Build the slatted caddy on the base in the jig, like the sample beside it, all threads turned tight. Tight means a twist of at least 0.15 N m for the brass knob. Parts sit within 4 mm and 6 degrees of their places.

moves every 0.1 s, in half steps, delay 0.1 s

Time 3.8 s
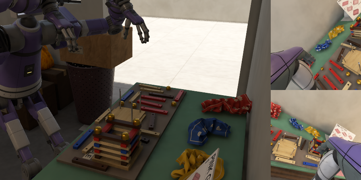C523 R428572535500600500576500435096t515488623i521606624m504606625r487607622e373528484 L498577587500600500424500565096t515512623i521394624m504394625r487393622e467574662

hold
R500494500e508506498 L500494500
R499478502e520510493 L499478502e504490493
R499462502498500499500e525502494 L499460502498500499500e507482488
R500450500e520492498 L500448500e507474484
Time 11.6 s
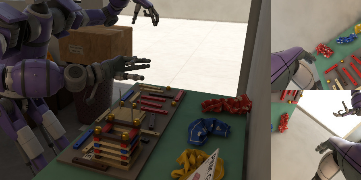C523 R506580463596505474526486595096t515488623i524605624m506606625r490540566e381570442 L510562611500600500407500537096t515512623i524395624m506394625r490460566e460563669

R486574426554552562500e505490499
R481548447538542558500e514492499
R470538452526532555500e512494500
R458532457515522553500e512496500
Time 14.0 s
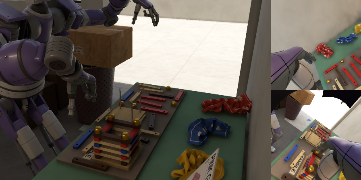C523 R458598449500600500537500593096t515488623i524605624m506606625r490540566e384567442 L510562611500600500407500537096t515512623i524395624m506394625r490460566e460563669

R493518500502500504500t500501500i500497501m500499500
R484542500504500509500t500506501i500490501m500493500
R472574497505500515500t500511501i500485501m500488500
R463598496508500519500t500514501i500488500m500488500
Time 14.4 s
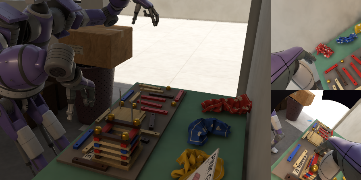C523 R455604449496600502537500593094t515491624i524598626m506602625r490540566e383568442 L510562611500600500407500537096t515512623i524395624m506394625r490460566e460563669

R460612497508502519500t500513500i500490500m500488500
R464616497508502519500t500512500i500489500m500488500
R476614497504500512500t500513500i500489500m500488500
R488610500501500505500t500513500i500489500m500488500
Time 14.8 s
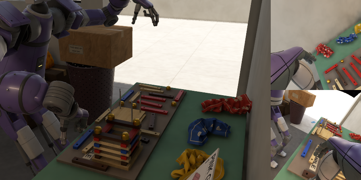C523 R447628448482598508537500593062t515508624i524583626m506586625r490540566e381575443 L510562611500600500407500537096t515512623i524395624m506394625r490460566e460563669

R495586501501500503500t500511500i500488500m500488500
R497554501t500510500i500488500m500488500
R500526500t500509500i500494500m500489500
Rt500504500i500496500m500495500
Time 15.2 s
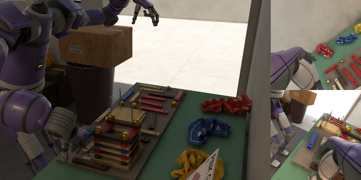C523 R446645449480598508537500593031t515523624i524568626m506570625r490540566e383582445 L510562611500600500407500537096t515512623i524395624m506394625r490460566e460563669

Rt500503500m500497500
Ri500497499
Rt501509498i499494498m500494498r500501498
Rt500501500i500499500m500499500r500501500
Rt500501500i500502501
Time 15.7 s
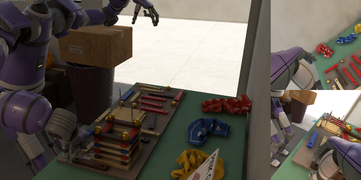C523 R446645449481598508537500593023t515527624i524565625m506566625r490540566e383582445 L510562611500600500407500537096t515512623i524395624m506394625r490460566e460563669

Rr500500501
hold
hold
R500512500
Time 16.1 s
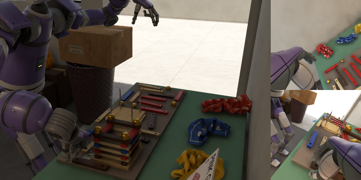C523 R446645449481598508537500593023t515528624i524566626m506566625r490541566e383582445 L510562611500600500407500537096t515512623i524395624m506394625r490460566e460563669

R500522500
R500524500e509502501
R500518500e507500500
R500510500
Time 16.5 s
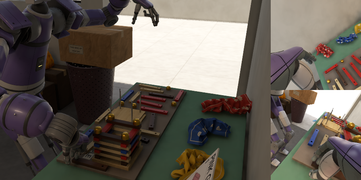C523 R446649449481598508537500593023t515528624i524566626m506565625r490541566e384583446 L510562611500600500407500537096t515512623i524395624m506394625r490460566e460563669

hold
Rm500502501
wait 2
R491504504m501502501
R481504508m501503502
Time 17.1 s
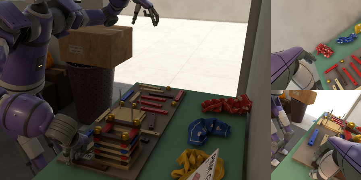C523 R446649449481598508537499593023t515528624i524566626m506565624r490541566e384583446 L510562611500600500407500537096t515512623i524395624m506394625r490460566e460563669

R472504509499498502500
R468504511
R465506512m500504502
R465506512
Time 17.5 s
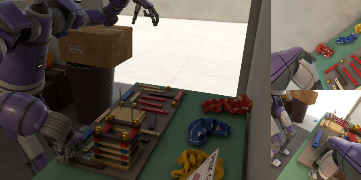C523 R441649451481598508537500593023t515528624i524566626m507565624r490541566e379582445 L510562611500600500407500537096t515512623i524395624m506394625r490460566e460563669

R468506511
R473506510
R483506506m500505503
Rm500505503
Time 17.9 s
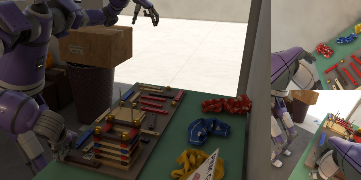C523 R435648453481598508537500593023t515528624i524566626m506565624r490541566e372579444 L510562611500600500407500537096t515512623i524395624m506394625r490460566e460563669

hold
hold
Rm500505503
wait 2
R497508501
Rm501506502
hold
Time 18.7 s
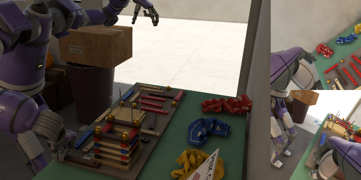C523 R435648453481598508537499593023t515528624i524566626m506566625r490541566e372579444 L510562611500600500407500537096t515512623i524395624m506394625r490460566e460563669

hold
Rm500505503
hold
hold
hold
hold
hold
hold
Rm499505502
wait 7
Rm501504502
Rm501504503
hold
hold
R507490500497500498500t500498500i500502499m500507502 L503500499500510500500t500498501i500505501m500502500
